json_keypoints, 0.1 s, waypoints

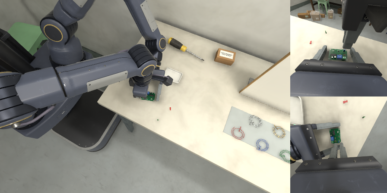R 472 141 55, -1 0 -100, 31 -95 0, 8. L 489 150 15, 26 -83 -50, -95 -30 0, 77. Camera 612 -83 649, -19 33 -92, 88 47 -2
{"right": {"points": [472.9, 140.8, 175.4, 468.0, 153.8, 55.4, 476.5, 127.4, 55.4]}, "left": {"points": [457.5, 249.1, 74.1, 442.7, 135.2, 14.6, 535.1, 164.4, 14.6]}}

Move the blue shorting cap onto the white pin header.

{"right": {"points": [470.5, 139.8, 175.2, 467.9, 153.7, 55.1, 476.7, 126.1, 55.2]}, "left": {"points": [456.6, 248.0, 72.9, 461.9, 140.5, 12.8, 515.9, 158.1, 12.9]}}
